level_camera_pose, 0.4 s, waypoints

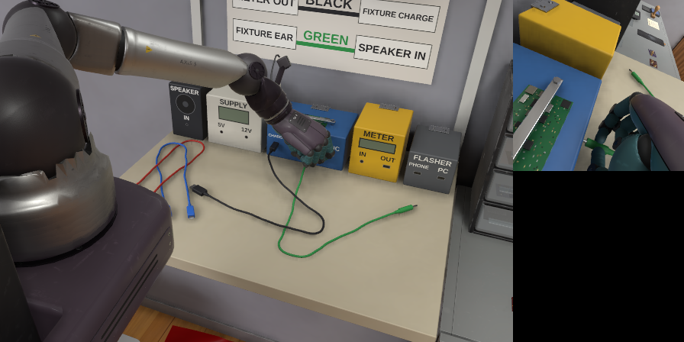R 119 553 873, 12 96 24, 89 0 -45, 0, tips 17 35 106, 19 54 108, 7 45 63, -10 43 56, -22 42 51. Base. Camera 579, 1 55 83, 100 -1 0
R530638468512596524589500455000t500500500i500500500m500500500r500500500l500500500 B500500500

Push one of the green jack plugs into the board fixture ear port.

R530638470512596525591500458000t503517490i503481488m500499501
